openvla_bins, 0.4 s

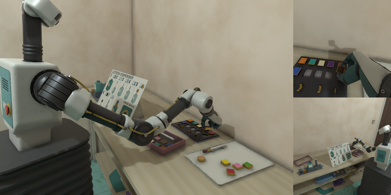R 309 147 1104, -17 72 67, 97 1 24, 12, tips 15 29 124, 15 67 125, 7 45 63, -10 43 56, -22 41 51. Base. Camera 534, 1 -95 -30

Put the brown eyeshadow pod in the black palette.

90 114 185 119 96 124 0 128 128 128 128 128 128 128 128 128 128 128 128 128 128 128 128 128 128
